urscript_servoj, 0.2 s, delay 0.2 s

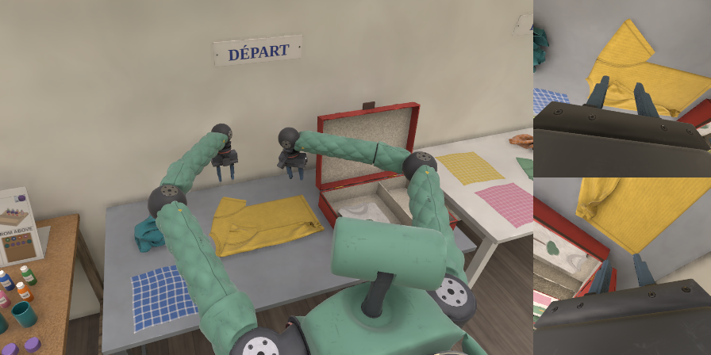R joints 96 34 -93 88 -92 100 -87, 874 -181 208, -1 -21 -98, 64 75 -17, 39. L joints 99 18 -105 55 -71 92 -144, 992 106 182, -18 0 -98, 0 -100 0, 45. Torso joints 621. Base. Camera -269 357 1192, 74 -26 -62, -32 -95 1
servoj([1.6769, 0.5956, -1.6302, 1.5337, -1.6121, 1.7485, -1.5193]) # right
rq_move(165) # right
servoj([1.7194, 0.3060, -1.8344, 0.9684, -1.2311, 1.6114, -2.5124]) # left
rq_move(151) # left
set_torso([0.621])
set_base([0.000, 0.000, 0.0000])

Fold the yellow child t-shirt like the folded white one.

servoj([1.6707, 0.5457, -1.6853, 1.4677, -1.6910, 1.7576, -1.2821]) # right
rq_move(172) # right
servoj([1.6869, 0.2729, -1.8591, 0.9029, -1.2504, 1.5454, -2.5500]) # left
set_base([0.000, 0.000, 0.0001])
